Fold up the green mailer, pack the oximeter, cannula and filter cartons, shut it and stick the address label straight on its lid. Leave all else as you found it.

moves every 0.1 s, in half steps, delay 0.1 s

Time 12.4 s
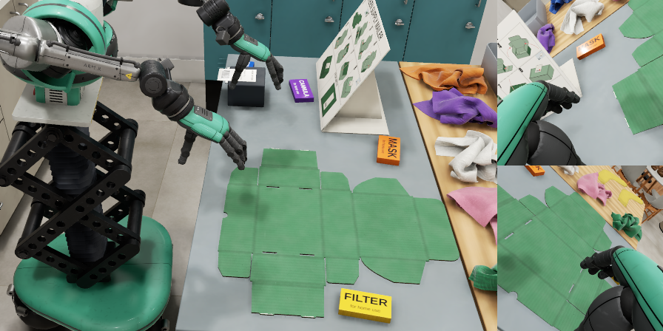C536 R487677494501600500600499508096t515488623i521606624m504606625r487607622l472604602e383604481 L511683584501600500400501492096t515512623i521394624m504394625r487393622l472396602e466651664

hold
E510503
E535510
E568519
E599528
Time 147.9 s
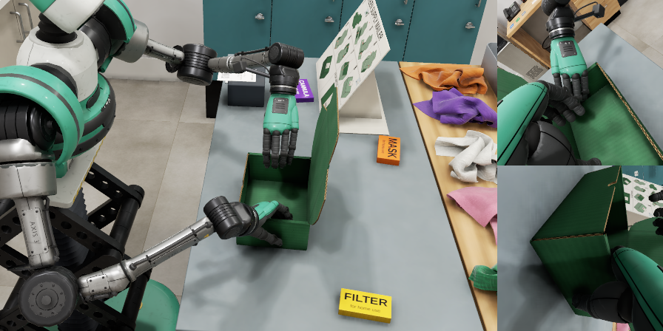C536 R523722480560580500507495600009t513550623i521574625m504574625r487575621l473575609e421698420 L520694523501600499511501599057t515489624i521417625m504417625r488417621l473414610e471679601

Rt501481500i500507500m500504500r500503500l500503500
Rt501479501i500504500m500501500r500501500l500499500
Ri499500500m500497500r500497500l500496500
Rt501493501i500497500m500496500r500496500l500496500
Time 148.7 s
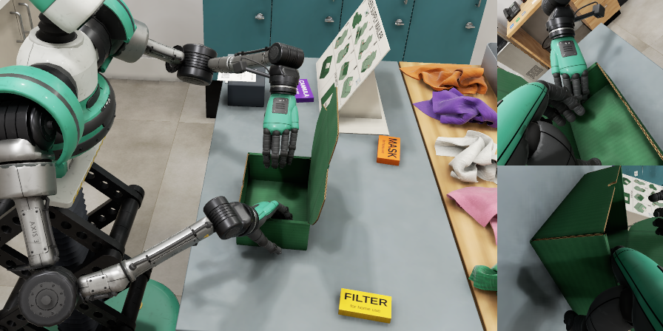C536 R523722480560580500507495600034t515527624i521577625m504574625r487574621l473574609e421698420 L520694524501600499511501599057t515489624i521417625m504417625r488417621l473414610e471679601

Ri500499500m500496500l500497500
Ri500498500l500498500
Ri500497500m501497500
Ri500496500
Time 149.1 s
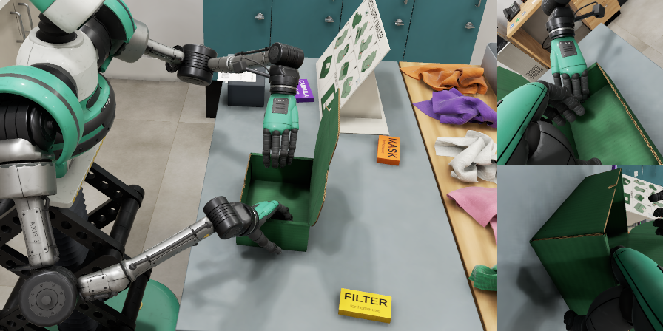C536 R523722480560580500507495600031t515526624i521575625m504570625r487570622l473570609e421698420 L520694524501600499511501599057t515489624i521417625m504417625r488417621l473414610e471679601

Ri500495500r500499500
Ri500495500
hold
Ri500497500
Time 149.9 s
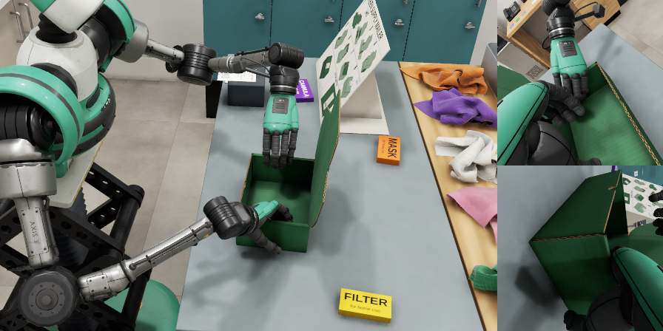C536 R523722480560580500507495600027t515527624i521568626m505568625r488568622l473570609e421698420 L520694524501600499511501599057t515489624i521417625m504417625r488417621l473414610e471679601

R496488500i501498499 L498498524500494500500t500506500i500495500m500494500r500495500l500495499
R488466501m500499500 L493500567500482500500t500511500i500489500m500489500r500489500l500491497
R482448503i500499500m500498500 L489500601500474500500t500515500i500486500m500486500r500486500l500489496
R480442505i500500501 L486500611500470500500
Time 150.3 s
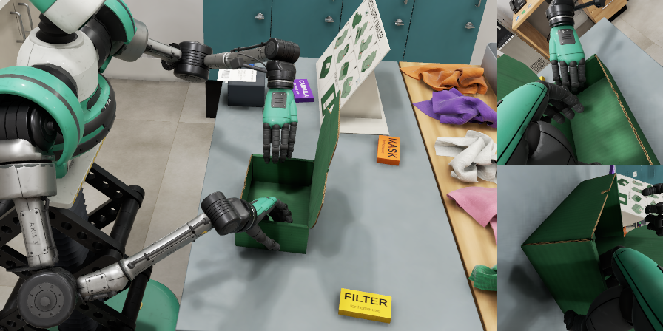C536 R521718480560580500507495600026t515527624i522567625m504569625r488568622l473570609e421698419 L519695532501600499503501600071t515496624i521409625m504410625r488409622l473408608e468680606

R480440503 L488500611500470502500t500506500
R482440501i500501500 L488500609500470502500
R482438501 L490500609500470502500
R480436501 L490500609500470502500
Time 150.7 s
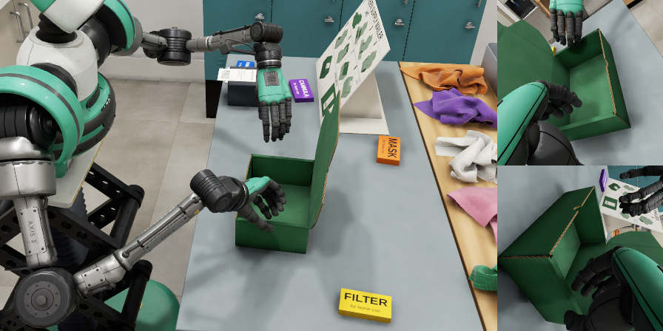C536 R517705480560580500507495600025t515527624i521567625m505568625r488568622l473570609e422695416 L516694556501600499481501598087t515505624i521402625m504403625r488402622l473402605e454678624

R483438493502506504500 L488500609502472502500
R488450479509514507500e504494494 L488500611502472500500
R493462466513520511500e494498494 L488502611500470500500
R497472460513524513500 L488500609500470502500e423454538
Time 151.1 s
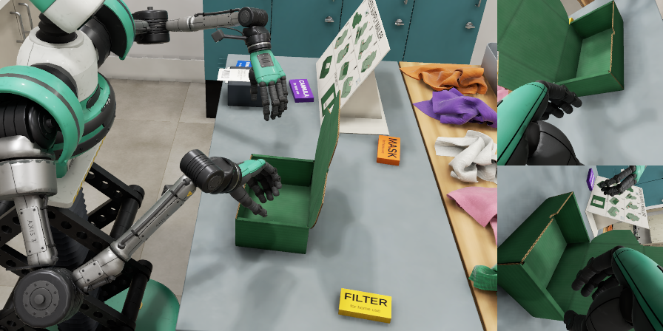C536 R514693478557582499514491599026t515527624i521567625m505568625r488568622l473570609e424692414 L514694579501600499460501592087t515505624i521402625m504402625r488402622l473402605e437670638

R497478456513526513500 L488500607502470502500e435498513
R499480456513526511500 L488502609502470502500e444532498
R499480456513526513500 L488504611502470502500e451540492
R499480458513526513500 L488502613502470502500e459536489
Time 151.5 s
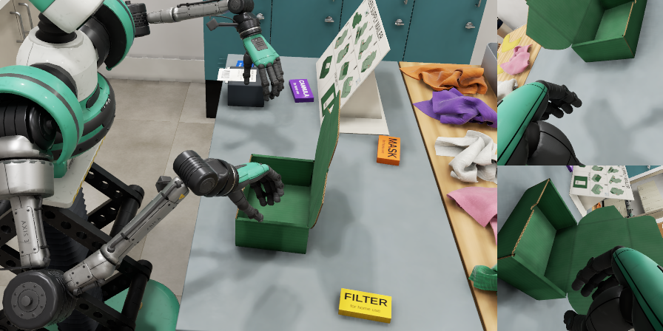C536 R513689468549587498533484593026t515527624i521567625m505568625r488568622l473570609e421691412 L512694602501600499441501581087t515505624i521402625m504402625r488402622l473402605e423667642

R499478456513526513500 L488502613500470502500e465528489
R499478456513526513500 L486504613500470502500
R499478456513526513500 L486504611502470502500
R499480456513524511500 L486504611502470502500
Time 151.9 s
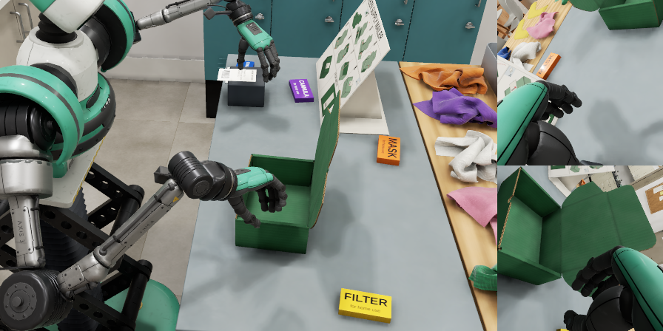C536 R513684459540592499551479583026t515527624i521567625m505568625r488568622l473570609e419690411 L509694625501600499425502566087t515505624i521402625m504402625r488402622l473402605e415673640

R499480456513524511500 L488504611500470502500
R499480456513526513500 L488504609500470502500
R499480456511526513500 L486504609502470502500
R499478456513526513500 L486504609502470502500
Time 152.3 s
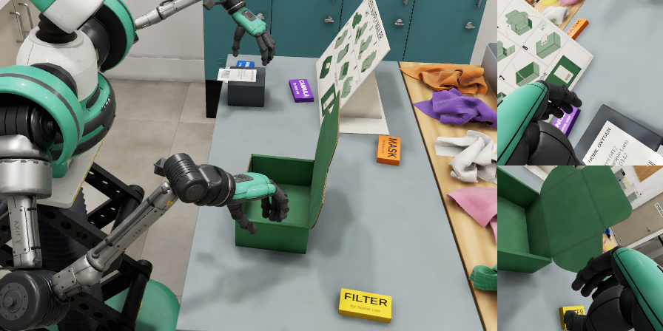C536 R512680450532595501568476570026t515527624i521567625m505568625r488568622l473570609e418689409 L507694649501600499413501549087t515505624i521402625m504402625r488402622l473402605e412675639

R499478456513526513500 L488504611500470502500
R499480456513526513500 L488504611500470502500e509476511
R499480456513524513500 L488504609500470502500
R499480454513524511500 L488504609500470502500
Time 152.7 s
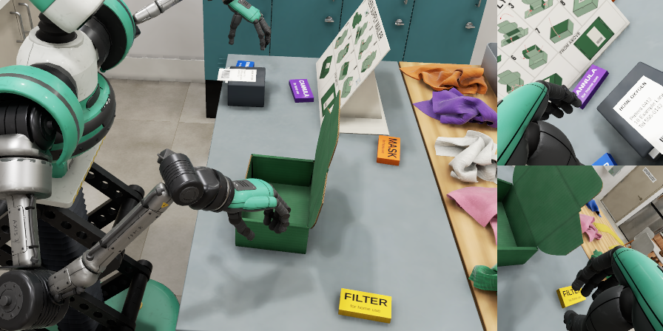C536 R511676440523597506582477553026t515527624i521567625m505568625r488568622l473570609e418687408 L504694672501600500404501529087t515505624i521402625m504402625r488402622l473402605e414672641

R499484464509520509500 L490504585502476502500
L493504543
R500496496
R500500500500500500500 L500504500500500500500
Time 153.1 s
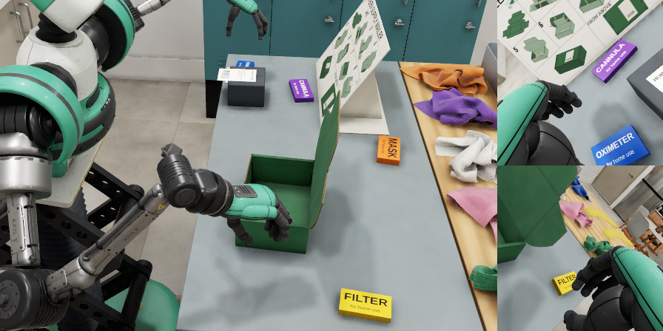C536 R511674435518598509588479543026t515527624i521567625m505568625r488568622l473570609e419685406 L503694686500600500401500516087t515505624i521402625m504402625r488402622l473402605e416667643

hold
R500500500
L500522498t500495500i500506500m500505500r500505500
L498562496l500504502
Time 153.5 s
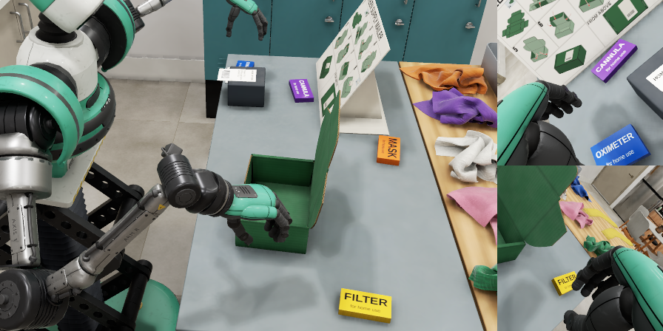C536 R511674435518598509588479543026t515527624i521567625m505568625r488568622l473570609e419685406 L503695686500600500401500516087t515504624i521402625m504402625r488402622l473402605e417667643

L498592494t500495500
L498598496500498500500t500493501i500504501m500503501
L498588498t500499500i500500501m500501500e493526488
L500572498i500499500
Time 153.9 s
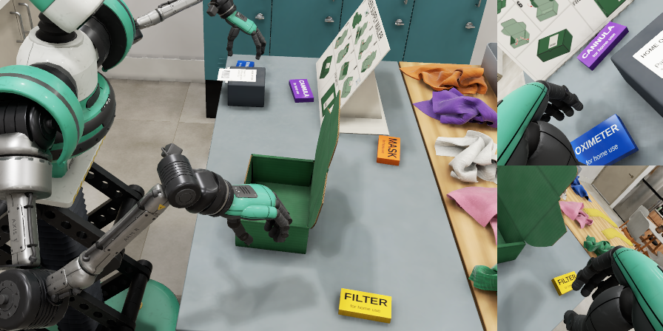C536 R511674435518598509588479543026t515527624i521567625m505568625r488568622l473570609e419685406 L503713685500600500401500515073t515497625i521409626m504408625r488407622l473406607e415674640

L500558498
L500544500
L500532500
hold
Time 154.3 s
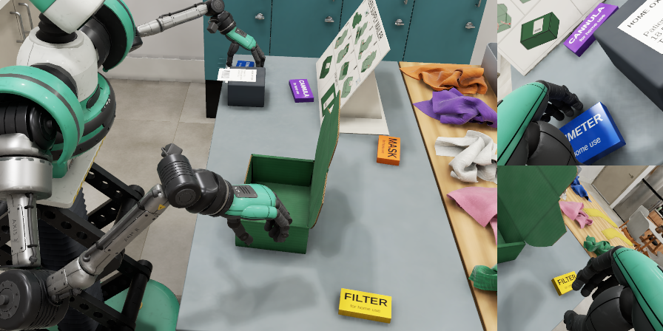C536 R511674435519598509588479543026t515527624i521567625m505568625r488568622l473570609e419685406 L502725685500600500401500515076t515499625i521408625m504408625r488407622l473406607e415677638

hold
L498502500m500498501
Lm501498501
hold
L500500500
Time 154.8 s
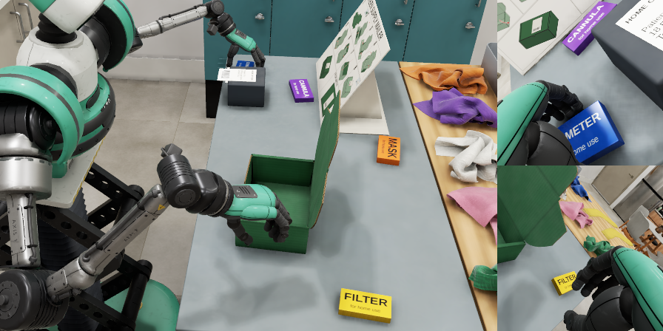C536 R511674435519598509588479543026t515527624i521567625m505568625r488568622l473570609e419685406 L503725685500600500401500515075t515499624i521407625m504408625r488407622l473406607e416678638

L502500500
hold
Lm500498501
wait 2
L500500500500500500500t500495500i500505500m500504500r500505500l500504502
hold
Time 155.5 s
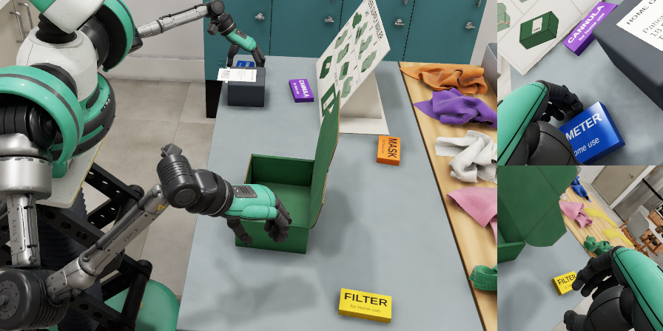C536 R511674435519598509588479543026t515527624i521567625m505568625r488568622l473570609e419685406 L503725685500600500401500515076t515499624i521408625m504408626r488407622l473406607e416678638

Li500505500r500505500
Lt500496500i500505500m500505500r500505500l500506501
Lt500496500i500505500m500505500r500505500
Lt500496500i500505500m500505500r500505500l500505500
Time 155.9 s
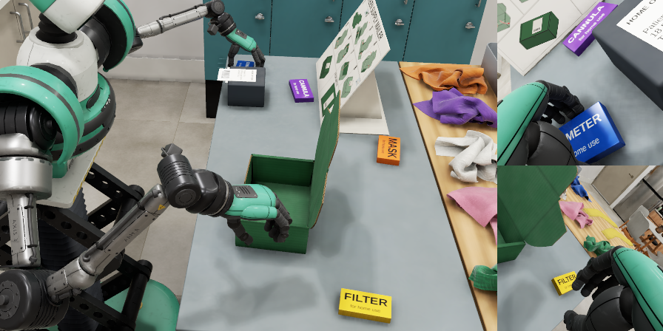C536 R511674435518598509588479543026t515527624i521567625m505568625r488568622l473570609e419685406 L503725685500600500401500515064t515493624i521414625m504412626r488414622l473413609e416678638

Lt500496500i500505500m500505500r500505500l499503500
Lt500496500i500505500m500505500r500505500l499504500
Lt500496500i500505500m500505500r500505500l500504500
Lt500501500i500501500m500505500r500505500l500504500
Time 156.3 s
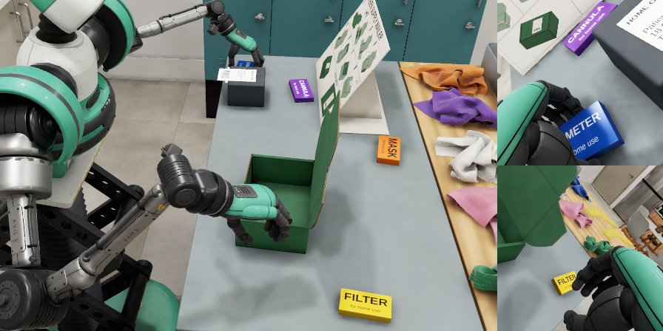C536 R511674435519598509588479543026t515527624i521567625m505568625r488568622l473570609e419685406 L503725685500600500401500515055t515489624i521420625m504418626r488420622l472418610e416678638

Lt500501500m500505500r500505500l500504500
Li500499500m500505500r500499500l500504500
Lm500505500r500498500l500504500
Lt500497500i500501500m500501500r500501500
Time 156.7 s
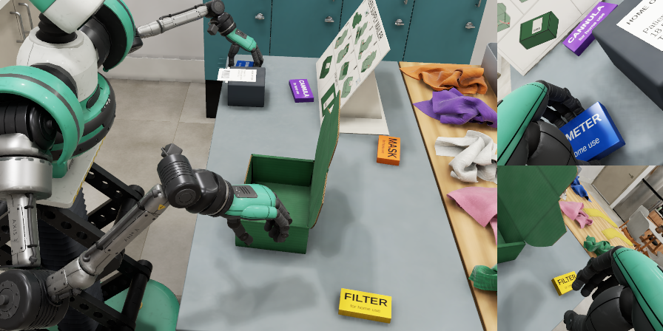C536 R511674435518598509588479543026t515527624i521567625m505568625r488568622l473570609e419685406 L503725685500600500401500515055t515491624i521420625m504422626r488422622l472423609e416678638

Lt500491499i500505499m500501499r500501500
Lt500485499i500507499m500503499r500502500
Lt500484499i500507500m500504499r500502500
Lt500484499i500508500m500506499l500501500
hold
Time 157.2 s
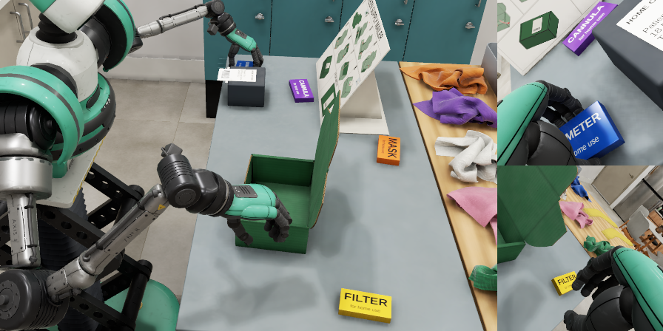C536 R511674435518598509588479543026t515527624i521567625m505568625r488568622l473570609e419685406 L503725685500600500401500515051t516488624i521422625m504422625r488423622l472425609e416678638

Lm500507499r500503499
Lt500485498
L500490500
L500470500
L500444500
L500422500
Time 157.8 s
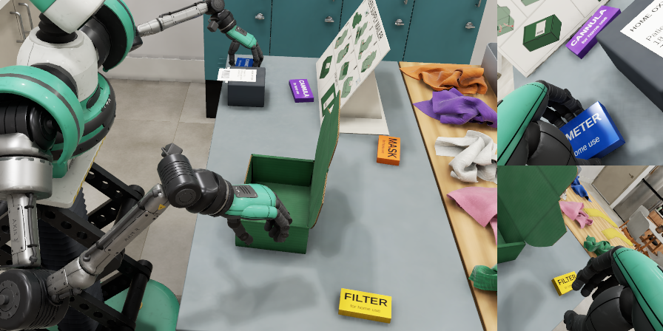C536 R511674435518598509588479543026t515527624i521567625m505568625r488568622l473570609e419685406 L503721685500600500401500515050t516488624i521423626m504423626r487424621l472425609e415677638

L500408496
L501402492
L504418470
L508448439
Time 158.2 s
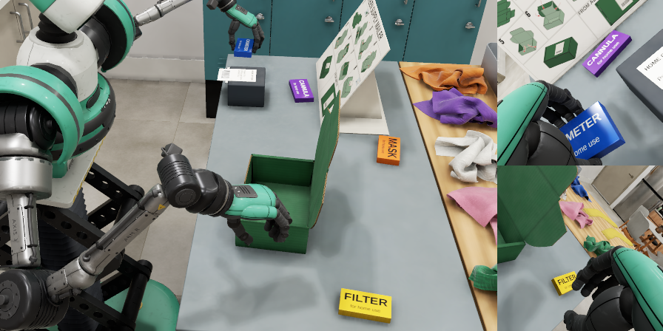C536 R511674435518598509588479543026t515527624i521567625m505568625r488568622l473570609e419685406 L503702684501600500401501515050t516489624i521423626m504423626r487424621l472425609e415672641

L510478413e473520490
L513492399e471524486
L512496391e475524486
L512498391
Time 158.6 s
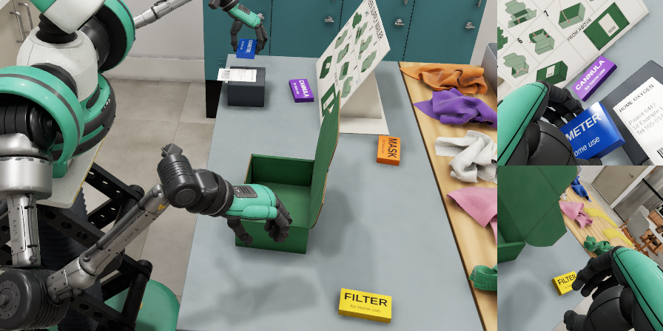C536 R511674435518598509588479543026t515527624i521567625m505568625r488568622l473570609e419685406 L505698665500600501401500515050t516488624i521423626m504423626r487424621l472425609e410675639

L512500391t498484498
L514500389498500500500
L514500389
L514498391
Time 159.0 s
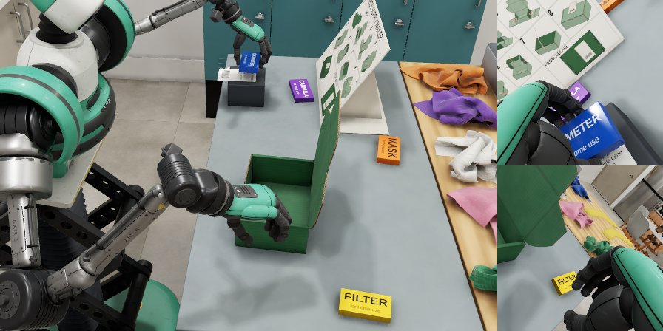C536 R511674435518598509588479543026t515527624i521567625m505568625r488568622l473570609e419685406 L508698642500600500401500515050t515488624i521423626m504423626r487423621l472425609e407679637

L514498391
L512498391e515488507
L512498391
L514498391498498500500
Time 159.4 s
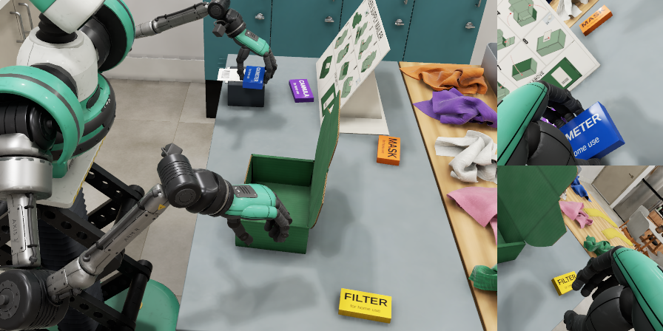C536 R511673435518598509588479543026t515527624i521567625m505568625r488568622l473570609e419685406 L511698618500600500401500515050t515488624i521423626m504423626r487423621l472425609e409679637

L514498389
L514498389500500500500
L514498391
L513498399
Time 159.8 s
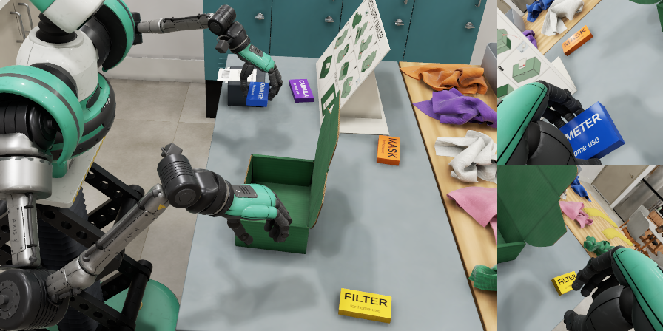C536 R511674435518598509588479543026t515527624i521567625m505568625r488568622l473570609e419685406 L514698595500600501401500514050t515488624i521423626m504423626r487423621l472425609e417673640

L511498403e571502487
L513500399e579554458
L514498389
L514498387
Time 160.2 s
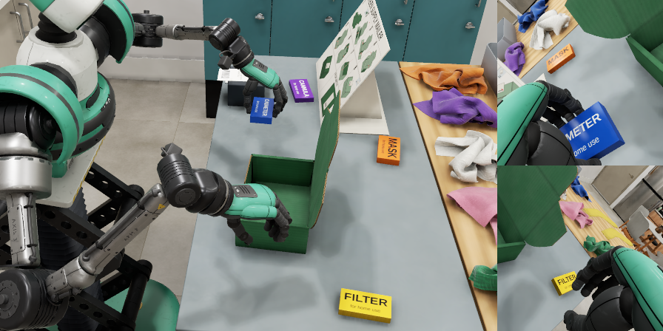C536 R511674435518598509588479543026t515527624i521567625m505568625r488568622l473570609e419685406 L516698574500600500401500514050t515488624i521423626m504423626r487423621l472425609e433672638

L514496387
L512498389
L512498389
L512498389t500484498i499508498r500501500
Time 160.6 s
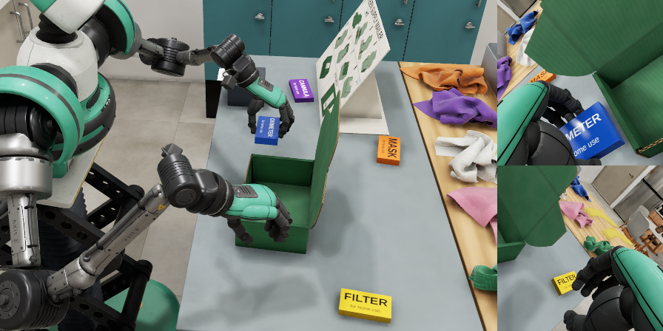C536 R511674435518598509588479543026t515527624i521567625m505568625r488568622l473570609e419685406 L519698550500600500401500514050t515488624i521423626m504423626r487423621l472425609e451684621

L512498389
L512498391
L512498391
L512498391
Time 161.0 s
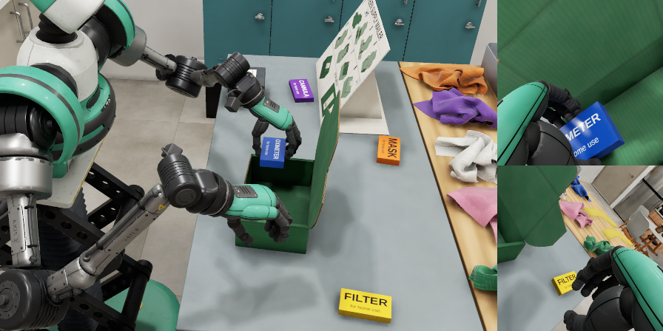C536 R511674435518598509588479543026t515527624i521567625m505568625r488568622l473570609e419685406 L522697527500600500401500514050t515488624i521423625m504423626r487423621l472425609e464688601

L509500403
L504498444
L501498484
hold
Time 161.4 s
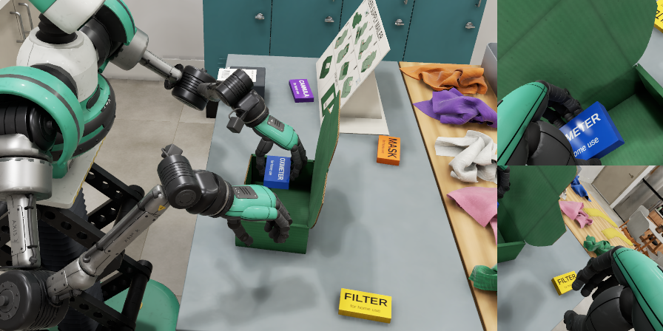C536 R511674434518598509588479543026t515527624i521567625m505568625r488568622l473570609e419685406 L524697510500600500401500514050t515488624i521423625m504423626r487423621l472425609e471687585

hold
hold
hold
L500498500
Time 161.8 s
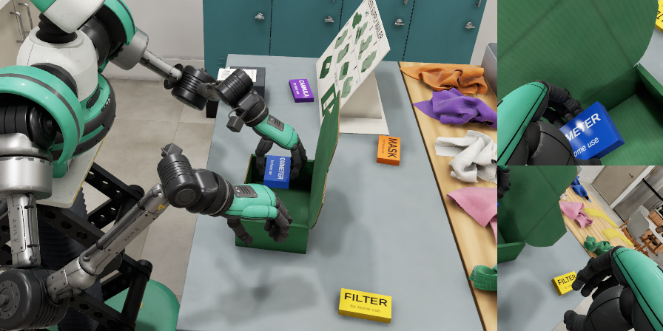C536 R511674435518598509588479543026t515527624i521567625m505568625r488568622l473570609e419685406 L524698511501600500401501514050t515488624i521423625m504423626r487423621l472425609e471688585

hold
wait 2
L502530496
L501562492500500502500
L502584494e479520510
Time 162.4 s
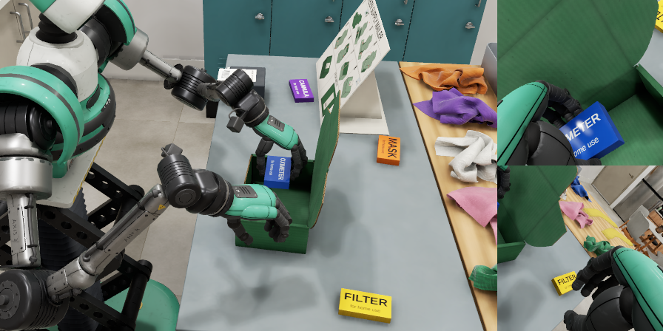C536 R511674435519598509588479543026t515527624i521567625m505568625r488568622l473570609e419685406 L524699510501600500401501514050t515488624i521423625m504423626r487423621l472425609e470688585

L500586498e477520514
L500576500e479520512
L498562500e482518507
L500546500e486512505
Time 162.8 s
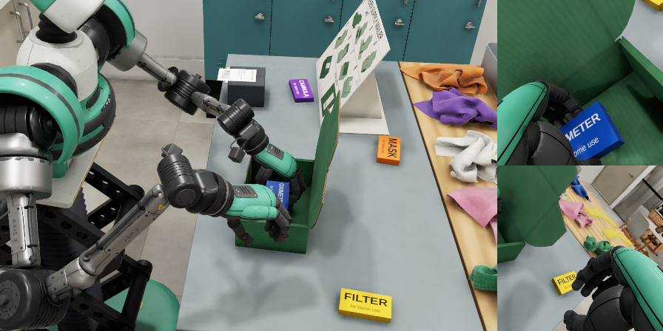C536 R511674435518598509588479543026t515527624i521567625m505568625r488568622l473570609e419685406 L524717509499600500401499514050t515488624i521423625m504423626r487423621l472425609e465693587

L500532500
L500516500
hold
hold
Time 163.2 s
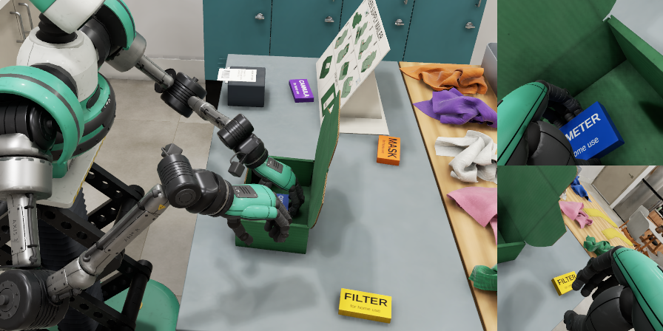C536 R511674435519598509588479543026t515527624i521567625m505568625r488568622l473570609e419685406 L524725509500600500401500514050t515488624i521423625m504423626r487423621l472425609e463695588

Lt500488499i500506500m500504499
Lt500496500i500502500m500502500r500501500
Lt500501500i500499500m500499500r500499500l500499500
Lt500501500i500499500m500499500r500498500l500498500
Lt500501500i500498500m500498500r500497500l500497500
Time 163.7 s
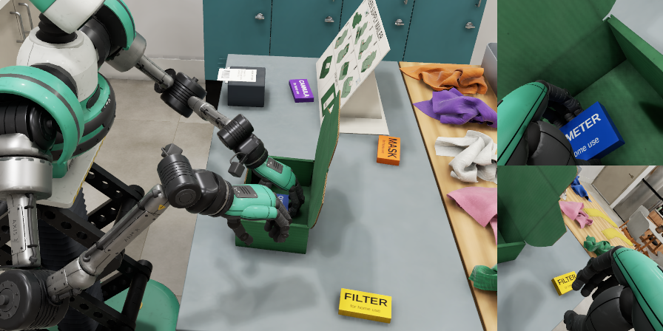C536 R511674435518598509588479543026t515527624i521567625m505568625r488568622l473570609e419685406 L524725509500600500401500514052t515490625i521422625m504423626r487423621l472425609e463695588

Lt500502500i500498500m500497500r500497500l500497500
Lt500505500i500494500m500493500r500493500l500493500
Lt500507500i500491500m500490500r500490500l500487500
Lt500504500
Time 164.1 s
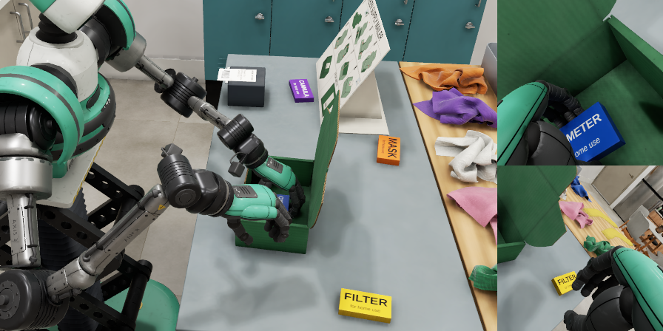C536 R511674435518598509588479543026t515527624i521567625m505568625r488568622l473570609e419685406 L524724509500600500401500514058t515492625i521419625m504419626r487419622l472421610e463695588

Lt500501500m500496499
Lt500499500l500498499
Ll500499500
Lt500499500
Ll500501500
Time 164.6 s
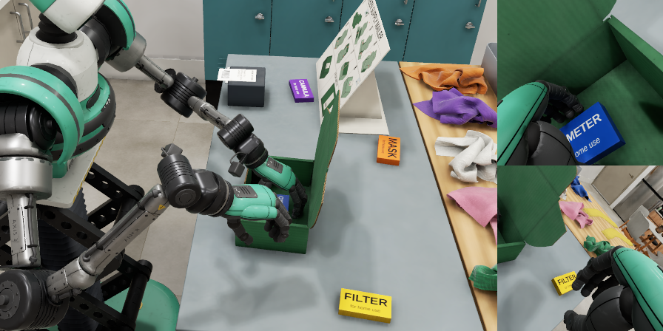C536 R511674435518598509588479543026t515527624i521567625m505568625r488568622l473570609e419685406 L524724509500600500401500514069t515496625i521412625m504411625r487411621l472409608e463695588

Ll501500500
L498496500t500503500i500497500m500497500r500497500l500497499
L498472500t500508500i500491500m500491500r500491500l500492497
L500444502500498500500t500508500l499493497
L500418502t500506500
